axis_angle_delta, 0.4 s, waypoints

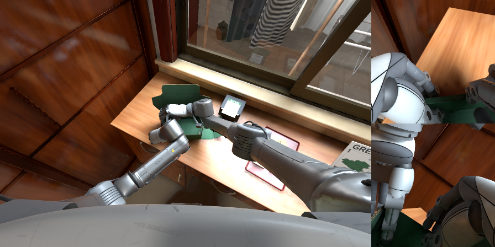R 591 131 75, -1 58 -81, -2 81 58, 5, tips 16 38 135, 25 59 134, 7 59 134, -11 64 131. L 536 144 29, 49 -16 -86, 23 -93 30, 7, tips 17 -40 134, 25 -60 134, 7 -67 134, -11 -67 131. Base. Head 2 58. Camera 117 0 816, 53 2 -85, 4 -100 0

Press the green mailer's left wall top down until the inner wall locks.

right position: -0.2 -0.2 -1.4; rotation: -0.94 0.26 -0.23 1.9; gripper: 0.0; thumb: 0.0 -0.1 0.0; index: -0.1 -0.1 0.0; middle: -0.1 -0.4 0.0; ring: 0.0 0.0 0.0
left position: 0.2 0.0 -0.6; rotation: -0.23 0.97 -0.09 0.5; gripper: 0.0; thumb: -0.4 -1.0 -0.3; index: -0.1 0.3 -0.1; middle: 0.0 -0.1 0.0; ring: 0.0 0.1 0.0
base: 0.0 0.0 0.0
head: -0.2 -0.1
